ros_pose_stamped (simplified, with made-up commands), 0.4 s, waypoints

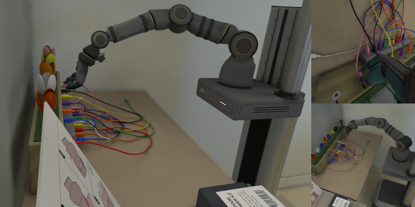R 698 -158 99, 64 -51 -57, 4 76 -64, 0, tips 5 31 104, 15 47 105, 5 37 53. Base. Camera 740 908 413, -34 -88 -33, -94 33 10
pose: {position: {x: 0.6984, y: -0.1582, z: 0.0991}, orientation: {x: -0.098, y: 0.881, z: -0.328, w: 0.327}}
gripper: {position: 0.0000}
thumb: {thumb_x: 0.0049, thumb_y: 0.0306, thumb_z: 0.1037}
index: {index_x: 0.0150, index_y: 0.0466, index_z: 0.1052}
middle: {middle_x: 0.0054, middle_y: 0.0370, middle_z: 0.0535}
base: {forward: 0.0000, left: 0.0000, turn_left: 0.000}

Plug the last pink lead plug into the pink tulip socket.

pose: {position: {x: 0.7033, y: -0.1577, z: 0.0984}, orientation: {x: -0.101, y: 0.880, z: -0.328, w: 0.329}}
thumb: {thumb_x: 0.0082, thumb_y: 0.0467, thumb_z: 0.0983}
index: {index_x: 0.0162, index_y: 0.0335, index_z: 0.0997}
middle: {middle_x: 0.0054, middle_y: 0.0371, middle_z: 0.0533}
